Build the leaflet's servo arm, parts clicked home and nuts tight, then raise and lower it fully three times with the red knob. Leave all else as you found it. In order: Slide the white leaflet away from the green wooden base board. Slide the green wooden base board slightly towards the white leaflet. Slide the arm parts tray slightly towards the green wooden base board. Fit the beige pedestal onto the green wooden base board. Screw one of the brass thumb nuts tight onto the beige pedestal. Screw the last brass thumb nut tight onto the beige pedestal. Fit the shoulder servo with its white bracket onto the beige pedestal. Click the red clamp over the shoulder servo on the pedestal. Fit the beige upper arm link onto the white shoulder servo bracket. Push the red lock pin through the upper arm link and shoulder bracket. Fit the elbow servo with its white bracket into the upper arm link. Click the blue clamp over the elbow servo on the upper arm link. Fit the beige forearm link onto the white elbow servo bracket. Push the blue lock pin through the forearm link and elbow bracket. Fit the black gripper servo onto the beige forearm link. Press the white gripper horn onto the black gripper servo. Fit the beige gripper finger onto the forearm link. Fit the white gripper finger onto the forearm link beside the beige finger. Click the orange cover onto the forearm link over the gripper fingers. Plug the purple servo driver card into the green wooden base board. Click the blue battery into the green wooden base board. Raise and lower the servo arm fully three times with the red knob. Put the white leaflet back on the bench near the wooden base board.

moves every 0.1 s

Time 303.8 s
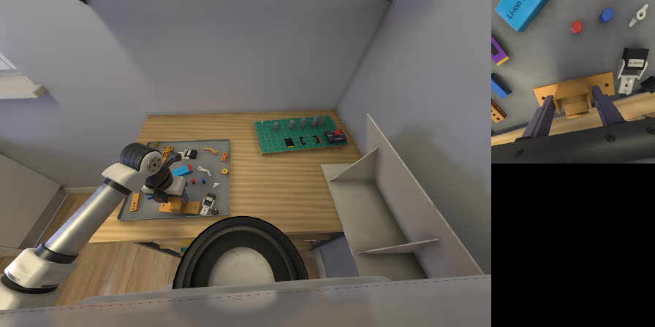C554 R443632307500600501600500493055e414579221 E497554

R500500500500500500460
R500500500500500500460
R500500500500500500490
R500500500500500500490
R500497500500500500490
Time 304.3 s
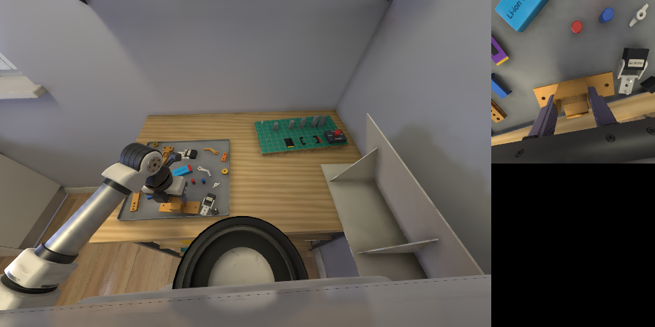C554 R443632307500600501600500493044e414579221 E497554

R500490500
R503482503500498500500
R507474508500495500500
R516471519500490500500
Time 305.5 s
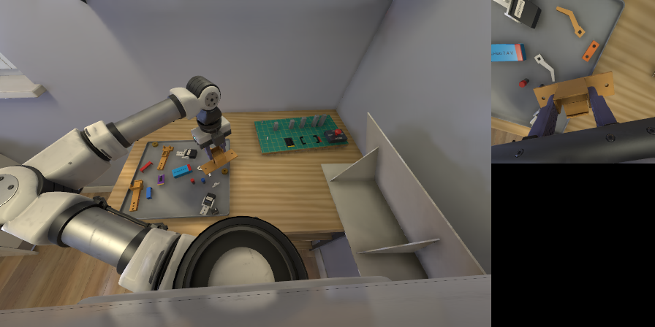C554 R477614346500600499576500565044e414560277 E497554

R543497549501472500500
R543497549501472500500
R543498549501472500500
R542498550501472500500
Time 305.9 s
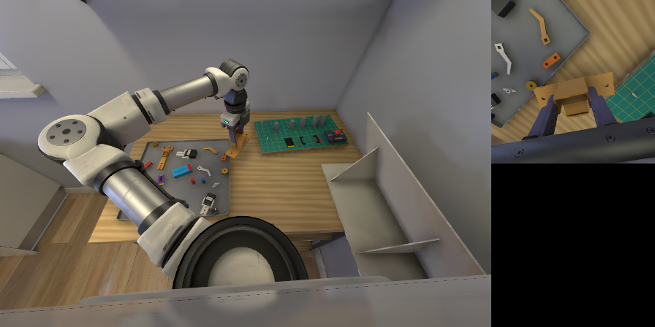C554 R495613366500600499545500589044e427556302 E497554

R542498550500472500500
R542499549501473500500
R541502548501473500500
R538506545501475500500
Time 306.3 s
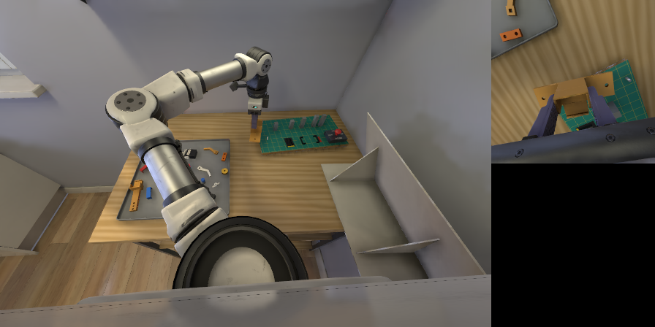C554 R512613385500600499509501600044e446554321 E497554

R533509539501478500500
R524512530501483500500
R514513520501488500500
R506511511
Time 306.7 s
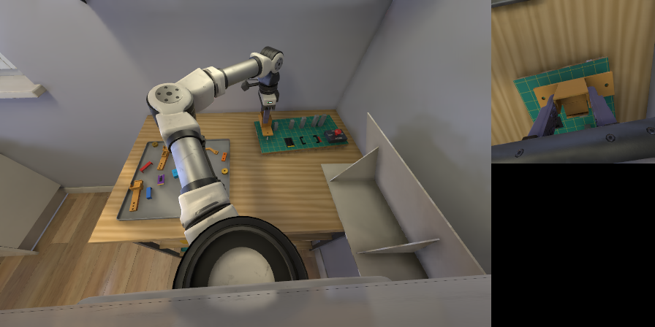C554 R521618396500600500487500599044e460557330 E497554

R502506504500498500500
hold
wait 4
R499500500
hold
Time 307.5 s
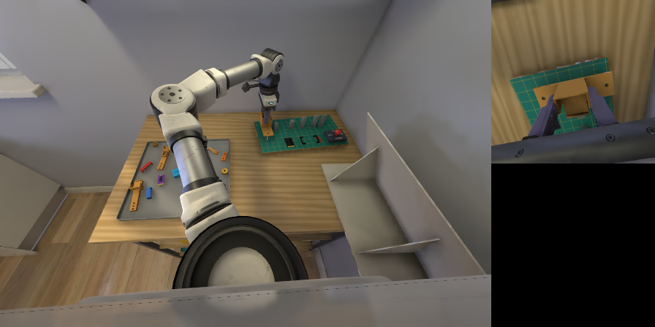C554 R521619397500600499486501599044e461557331 E497554

hold
hold
R500503500
R500506500
R500508500
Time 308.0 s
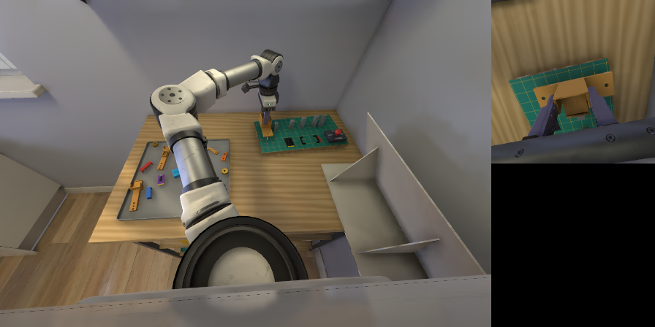C554 R521620397500600499486501599044e461558331 E497554

R501507500
R500505500
hold
hold
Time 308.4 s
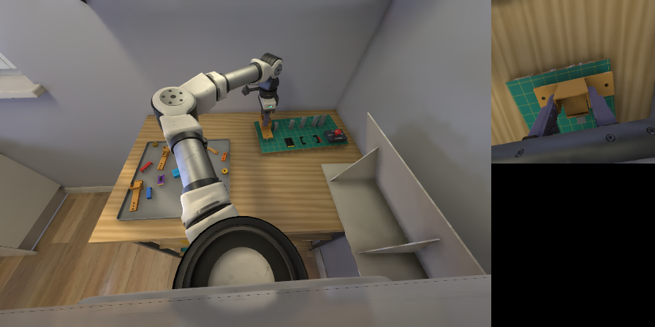C554 R521622397500600499486501599044e461559331 E497554

hold
R500500501
hold
R501501500
R501502500
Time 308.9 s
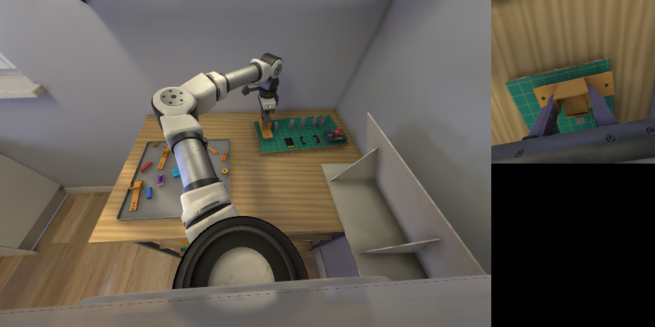C554 R521623397500600499486501599044e461559331 E497554

R500503500
R500504500
R500506500
R500508500
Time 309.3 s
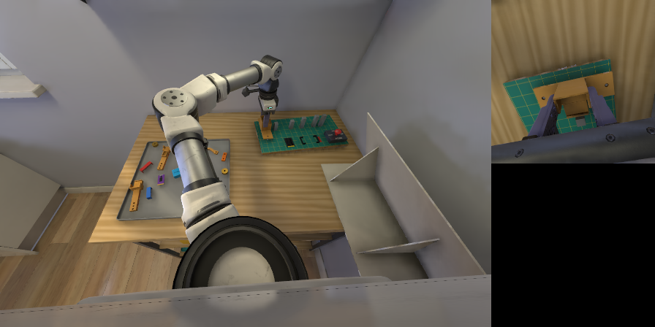C554 R521624397500600499486501599044e461560331 E497554

R500509500
R500509500
R500506500
hold
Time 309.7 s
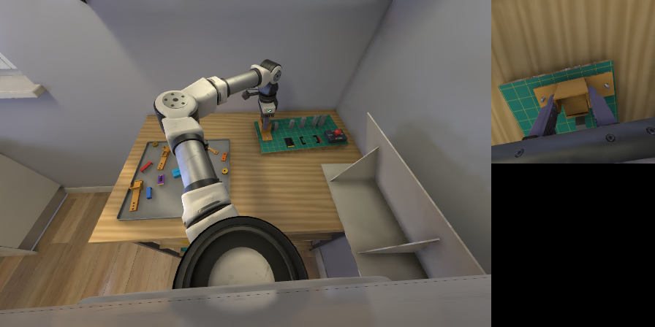C554 R521627397500600499486501599044e461561331 E497554

hold
R500506500
R500511500
R500513500e498510500
R500515500
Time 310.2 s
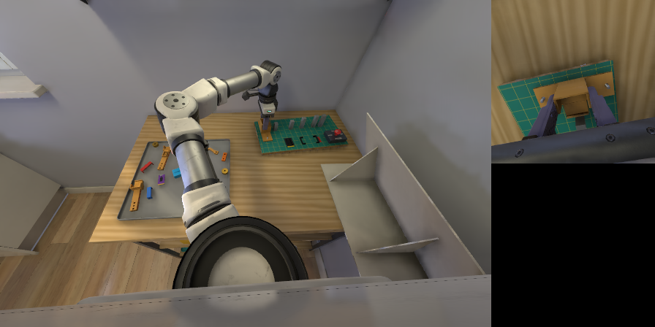C554 R521628398500600500486500599044e461563332 E497554

R499515500
R499514500
R499508500
R499503500
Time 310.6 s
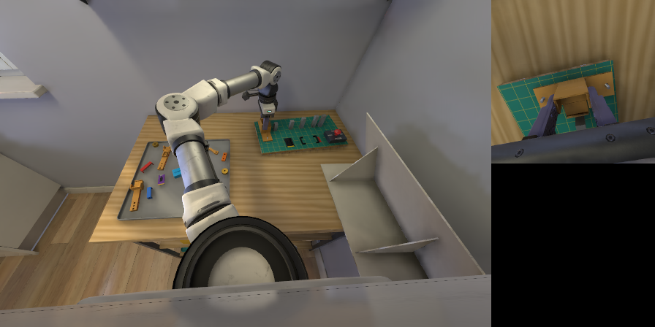C554 R521628398500600500486500599044e461563332 E497554

R499500500
R499498500
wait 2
R499498500500500500510
R499498500500500500509
hold
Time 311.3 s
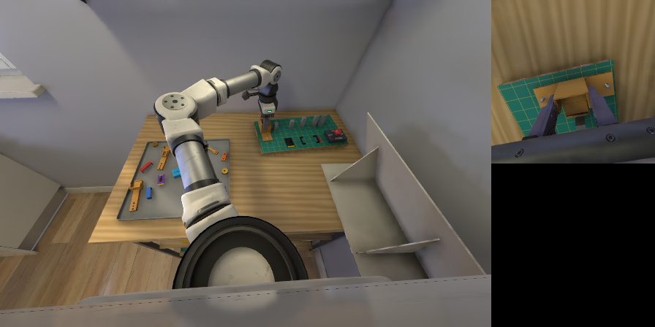C554 R521628397500600500486500599044e461562331 E497554

hold
hold
hold
R501497500
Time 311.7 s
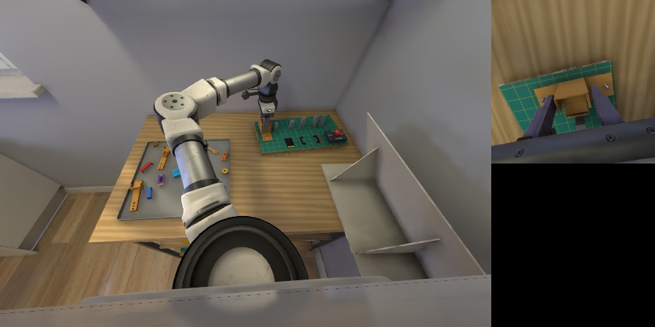C554 R521627397500600500486500599053e461562331 E497554

R501491500
R499483498
R497475495
R490474485
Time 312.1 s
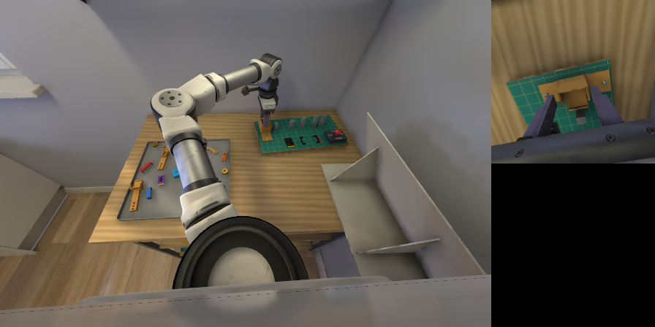C554 R521621396500600500486500599053e460559330 E497554

R479478470
R469489457
R465499452
R464509451499501499500
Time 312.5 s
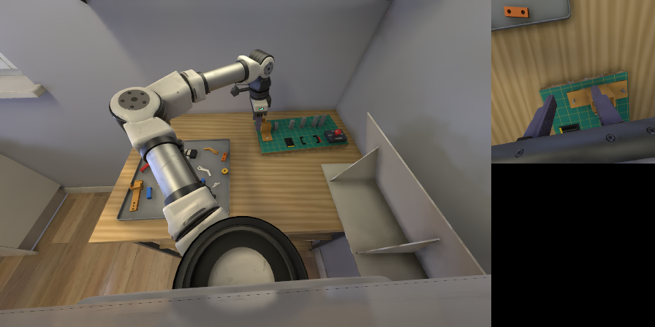C554 R510615381500600500486500599053e445554320 E497554

R465513451
R465515451499501500500e459506458
R465515451499501500500
R465517452
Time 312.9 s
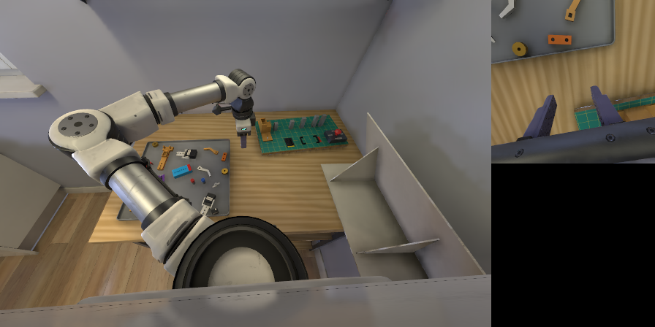C554 R496620362501600500488500599053e428555303 E497554

R466520453
R470521457499501500500
R475521464
R481519474
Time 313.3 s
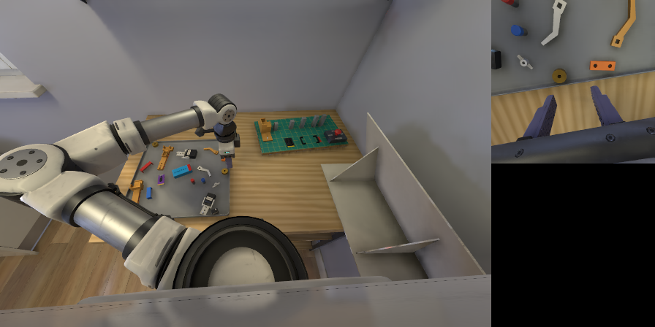C554 R484628344501600500489500599053e417558285 E497554

R488518484
R494513492
R498506497
hold
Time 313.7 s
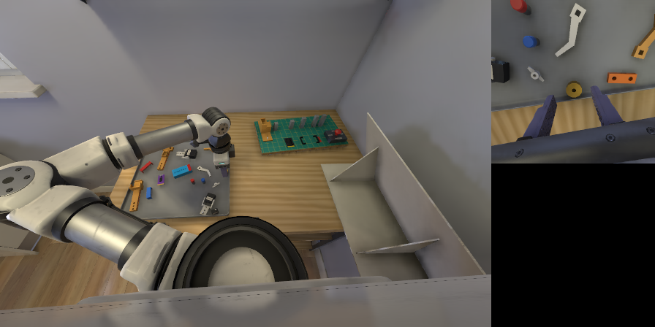C554 R481634340501600500489501599053e415560280 E497554

hold
R500500500
R499503500500502500483
R499509501501506500500
R499514502501507500500
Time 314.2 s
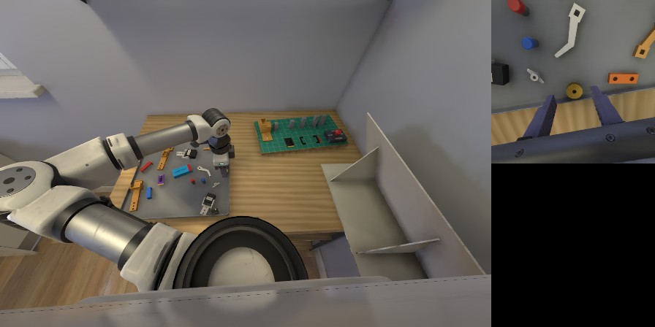C554 R480635340501600500492500600050e415561280 E497554

R499516501
R499513500
hold
hold
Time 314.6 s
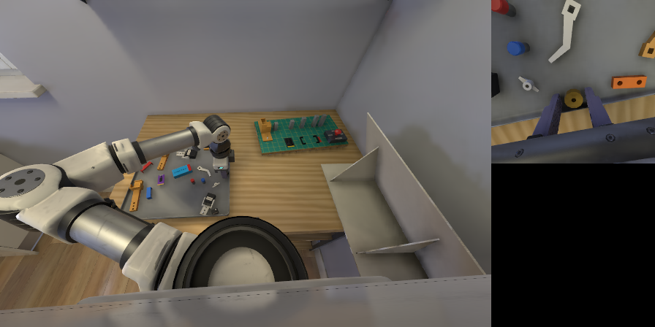C554 R480640340501600500496500600036e415563280 E497554

hold
hold
R500500500500503500500
R500500500500505500500
R500500500500504500500
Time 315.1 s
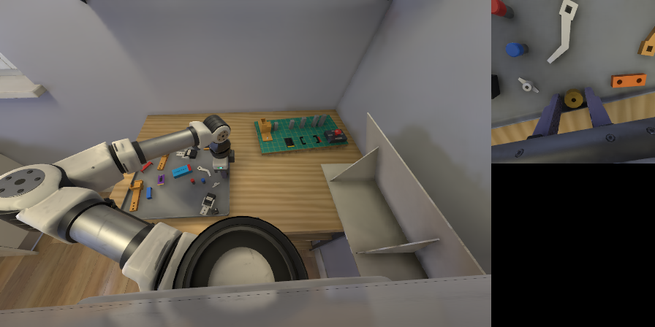C554 R480640340501600500499500600036e415563280 E497554

R500500500500502500500
hold
hold
R500500500500500500497
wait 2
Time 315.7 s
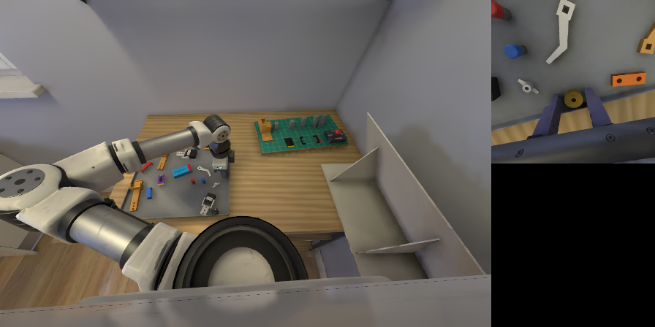C554 R480640340501600500501500600035e415563280 E497554

R500500500500500500497
R500500500500500500497
hold
R501500500500500500497
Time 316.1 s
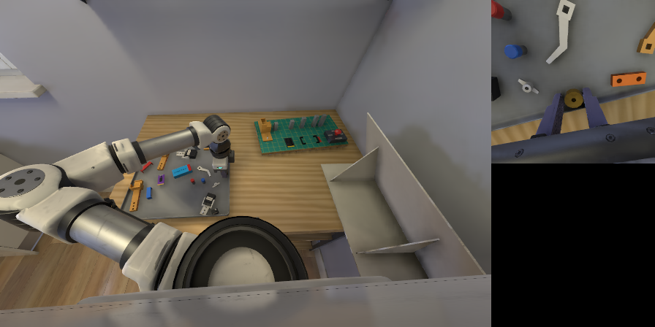C554 R480640340501600500501500600030e415563280 E497554

hold
R500500500500500500497
hold
R500500500500500500497
hold
R500497500
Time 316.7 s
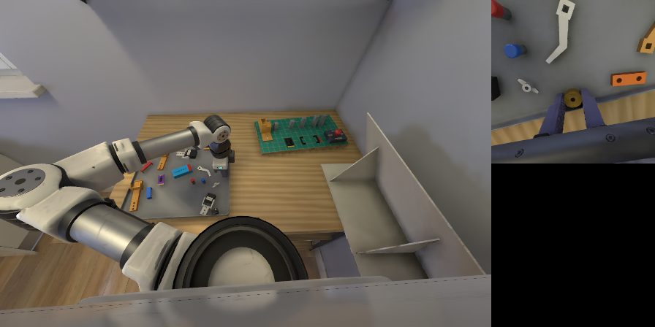C554 R480640340501600500501500600025e415563280 E497554

R500491500
R502483502
R506476506e503492505
R515472514500501500500
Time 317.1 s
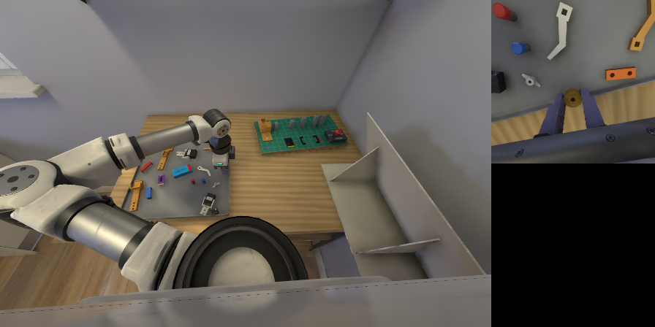C554 R481634341501600500501500600025e415561281 E497554

R528471526500502500500
R537473535500503500500
R542477539500503500500
R543481539500503500500
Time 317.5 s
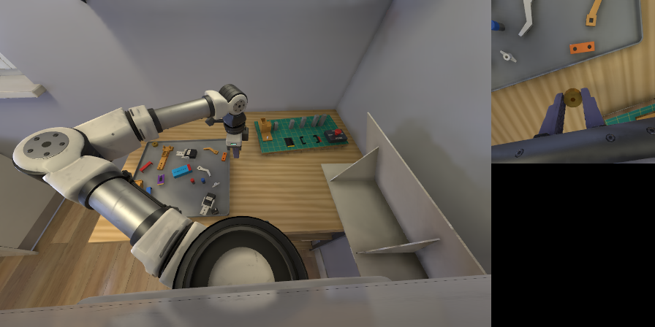C554 R494623354501600500505500600025e424556297 E497554

R544484540500503500500
R544487541500503500500
R544489541500503500500
R544494541501503500500
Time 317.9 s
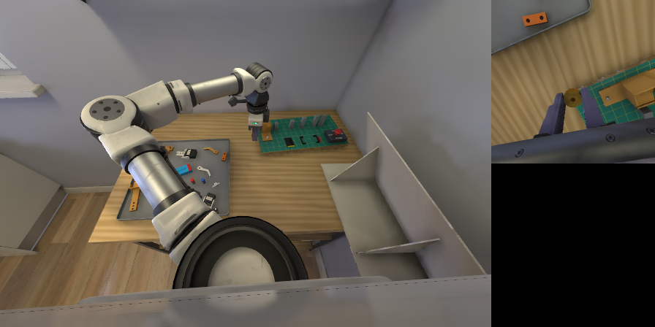C554 R512617370501600499509501600025e441554316 E497554

R543501540501503500500
R533513532500503500500
R518527518
R505532506
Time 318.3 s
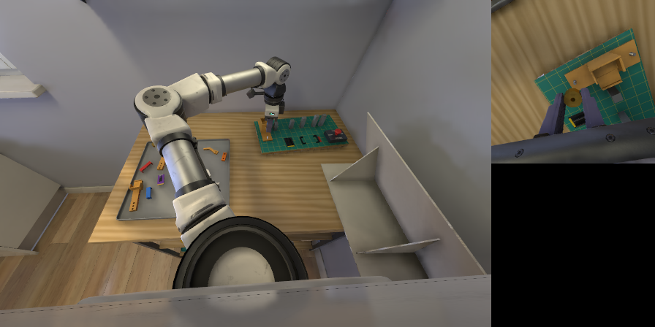C554 R525622383500600498513502599025e455557328 E497554

R500527501e498516502
R499517500e496513500
R499508500e497505499
R499502500501500500500e498501499
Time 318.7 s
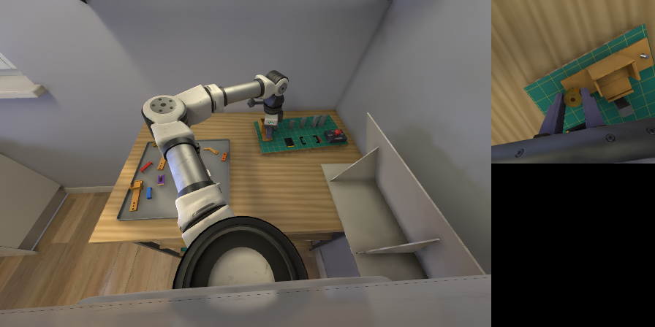C554 R526630383501600499513501599025e455562328 E497554

hold
hold
hold
R500502500500499500500
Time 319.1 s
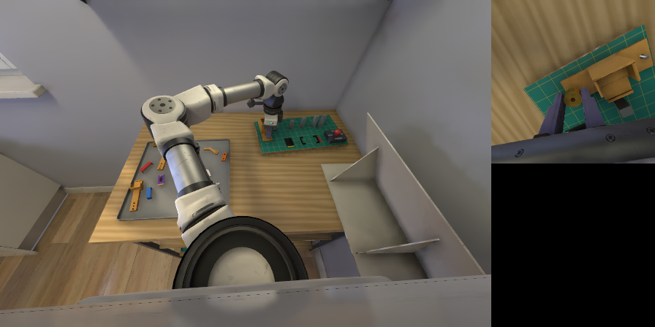C554 R526630383501600500513500599025e455563328 E497554

R500504499
R501504499500499500500
R500504500
R500504500
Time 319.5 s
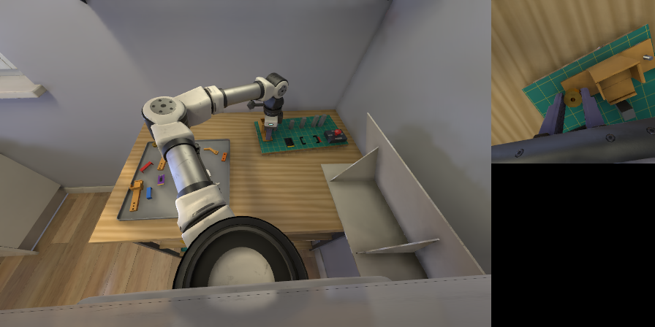C554 R526632383501600500511500599025e455563328 E497554

R500504500
R500506500
R500507500
hold
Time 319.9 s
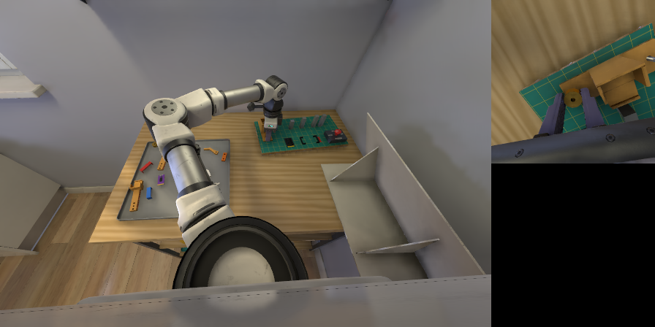C554 R526634383501600500511500599025e455564329 E497554

hold
R500501500499523500497
R499501500499546500500
R499501500500558500500
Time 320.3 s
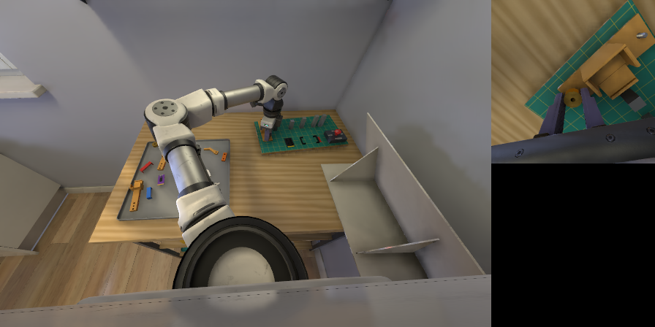C554 R526634383501600499549501587025e455565329 E497554

R499501500500559500500
R499501500500559501500
R499501500500559501497
R499501500500559500497
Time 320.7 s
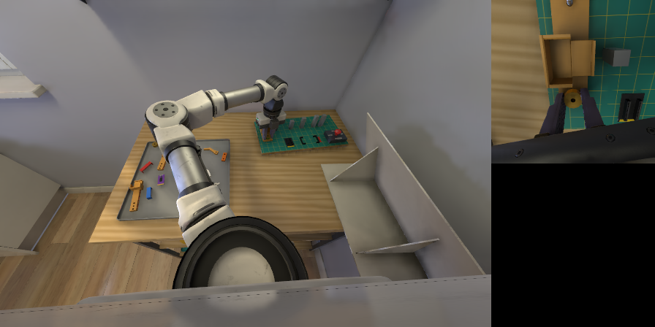C554 R525634383500600499597500523024e455566329 E497554

R499501500500559500500
R499501501500559500500
R499501501500559500500
R499501501500559500500
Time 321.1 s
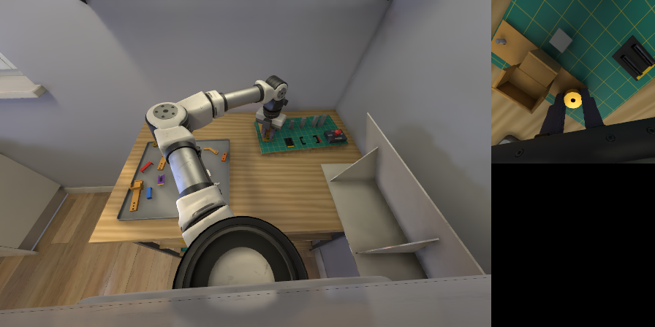C554 R525634383500600500582500443024e455567329 E497554

R499501501500558501500
R500501501500558501500e501506501
R500501501500559500500
R500501501500559500500
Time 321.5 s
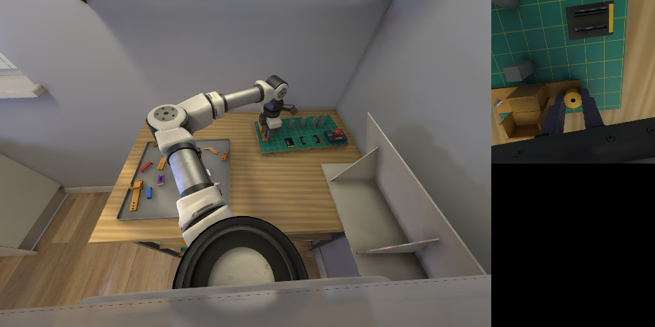C554 R526633383500600500514500401024e455569329 E497554

R500501501500559500500
R500501501500559500500
R500501501500558500500
R500501501500558500500
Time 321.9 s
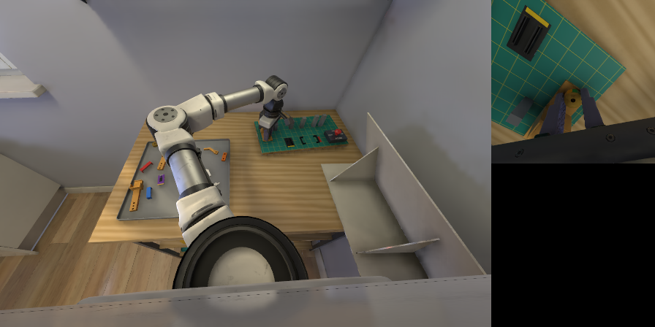C554 R525633383500600500437500422024e454569329 E497554

R501501501500559500500
R501501501500559500500
R501501501501559500500
R501501501501559500500
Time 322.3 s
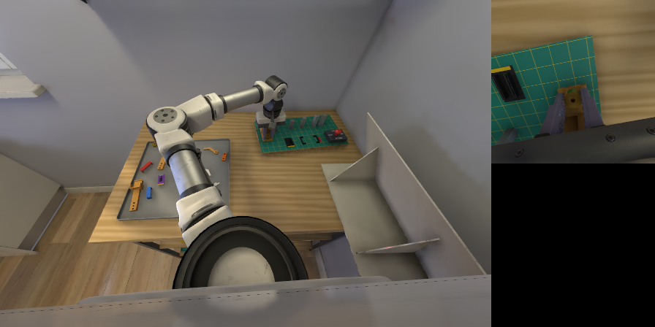C554 R526634383501600501400501493024e454570329 E497554

R501501500500559500500
R501501500500559501500
R501501500500555501500
R501501500500536500500
